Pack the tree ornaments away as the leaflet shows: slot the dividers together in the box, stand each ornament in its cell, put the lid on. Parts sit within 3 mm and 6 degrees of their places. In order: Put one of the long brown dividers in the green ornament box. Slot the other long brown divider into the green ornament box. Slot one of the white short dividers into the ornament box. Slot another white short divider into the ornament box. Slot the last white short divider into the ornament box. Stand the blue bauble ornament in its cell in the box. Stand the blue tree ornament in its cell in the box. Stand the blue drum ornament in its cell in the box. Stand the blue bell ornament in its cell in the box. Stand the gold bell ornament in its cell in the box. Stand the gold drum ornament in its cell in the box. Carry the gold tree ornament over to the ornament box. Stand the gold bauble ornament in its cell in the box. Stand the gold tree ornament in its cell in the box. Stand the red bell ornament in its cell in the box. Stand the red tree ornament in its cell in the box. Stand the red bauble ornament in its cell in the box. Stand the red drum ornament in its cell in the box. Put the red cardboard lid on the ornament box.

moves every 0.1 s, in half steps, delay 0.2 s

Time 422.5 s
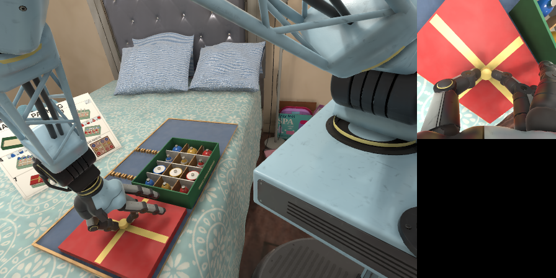C533 R422628351502598520591490540019t500477675i530611667m500520677r470612667e478473289

R500484500i500492505r500492505
R500466500i500491504
R502440500
R502420502500502500500
R500414500500510500500
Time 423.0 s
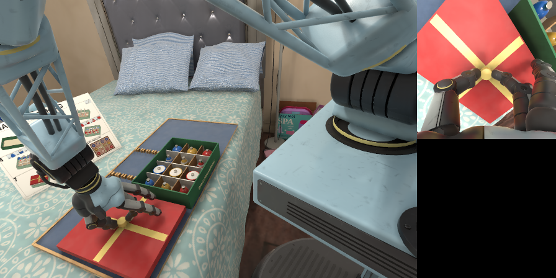C533 R422624351502598519591490540019t500477675i530599674m500520677r470600674e480471289

R501424506500518500500
R511452522500526500500
R523478539500534500500
R528496548500536500500
R530500548500536500500
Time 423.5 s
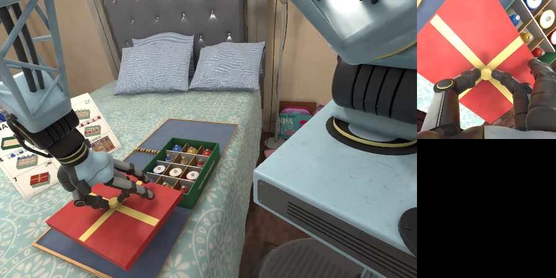C533 R423605353503598519595491529019t500477675i530595676m500520677r470599675e489461287

R530500552500538500500
R532500552500538500500
R532502552502536500500
R532500552502536500500
R530500552500536500500
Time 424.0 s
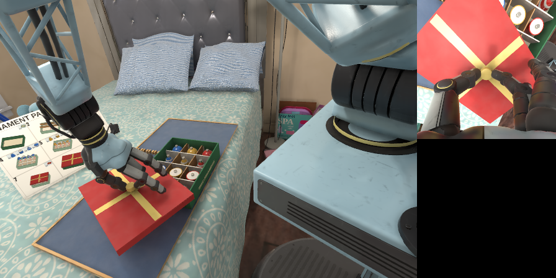C533 R431605367509598516599492494019t500477675i530595676m500520677r470599675e485463290

R532500552500536500500
R532500550500538500500
R532500550502538500500
R532502552502536502500
R532502550500536502500
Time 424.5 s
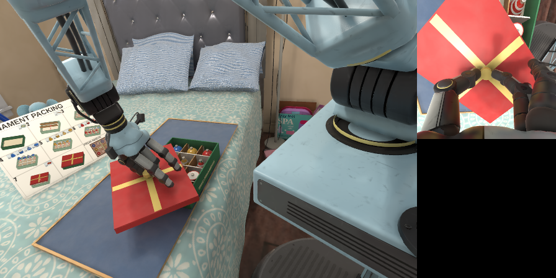C533 R440606380514598512591492460019t500477675i530595676m500520677r470599675e480466296

R532498552500536500500
R530500552502536500500
R532502552502536500500
R534500553500536500500
R532500552500536500500
